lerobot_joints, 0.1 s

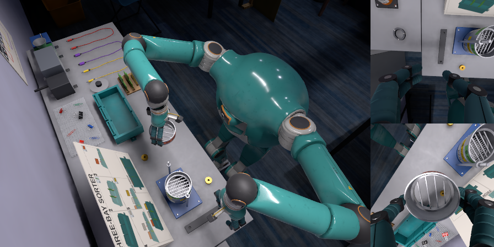R joints 126 60 -68 110 111 -99 42, 434 -92 204, -1 -1 -100, 78 62 -1, 94, tips 0 -57 145, 12 54 146, -12 55 146. L joints 119 90 -66 113 -68 102 -41, 441 283 218, 0 0 -100, -9 -100 0, 40, tips 0 29 146, 12 -28 147, -12 -28 147. Torso joints 381. Base. Camera 648 342 1007, -32 -43 -84, -81 59 0
{"right_j1.pos": 125.9, "right_j2.pos": 59.6, "right_j3.pos": -68.4, "right_j4.pos": 109.6, "right_j5.pos": 111.0, "right_j6.pos": -99.1, "right_j7.pos": 42.3, "right_grip.pos": 75, "right_thumb_x.pos": 0.0, "right_thumb_y.pos": -56.9, "right_thumb_z.pos": 145.5, "right_index_x.pos": 11.5, "right_index_y.pos": 54.1, "right_index_z.pos": 146.5, "right_middle_x.pos": -11.5, "right_middle_y.pos": 54.5, "right_middle_z.pos": 146.4, "left_j1.pos": 119.3, "left_j2.pos": 89.7, "left_j3.pos": -66.1, "left_j4.pos": 112.7, "left_j5.pos": -68.0, "left_j6.pos": 102.4, "left_j7.pos": -41.5, "left_grip.pos": 32, "left_thumb_x.pos": 0.0, "left_thumb_y.pos": 29.1, "left_thumb_z.pos": 145.6, "left_index_x.pos": 11.5, "left_index_y.pos": -27.9, "left_index_z.pos": 146.6, "left_middle_x.pos": -11.5, "left_middle_y.pos": -27.9, "left_middle_z.pos": 146.6, "t1.pos": 380.6, "forward.pos": 0.0, "left.pos": 0.0, "turn_left.pos": 0.0}

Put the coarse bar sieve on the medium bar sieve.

{"right_j1.pos": 129.4, "right_j2.pos": 51.0, "right_j3.pos": -69.5, "right_j4.pos": 100.6, "right_j5.pos": 110.7, "right_j6.pos": -99.8, "right_j7.pos": 43.0, "right_grip.pos": 63, "right_thumb_x.pos": 0.0, "right_thumb_y.pos": -42.0, "right_thumb_z.pos": 145.9, "right_index_x.pos": 11.5, "right_index_y.pos": 42.7, "right_index_z.pos": 146.7, "right_middle_x.pos": -11.5, "right_middle_y.pos": 43.0, "right_middle_z.pos": 146.7, "left_j1.pos": 119.2, "left_j2.pos": 89.7, "left_j3.pos": -66.2, "left_j4.pos": 112.8, "left_j5.pos": -68.0, "left_j6.pos": 102.2, "left_j7.pos": -41.5, "left_grip.pos": 32, "left_thumb_x.pos": 0.0, "left_thumb_y.pos": 29.3, "left_thumb_z.pos": 145.4, "left_index_x.pos": 11.5, "left_index_y.pos": -28.1, "left_index_z.pos": 146.3, "left_middle_x.pos": -11.5, "left_middle_y.pos": -28.1, "left_middle_z.pos": 146.3, "t1.pos": 381.0, "forward.pos": 0.0, "left.pos": 0.0, "turn_left.pos": 0.0}
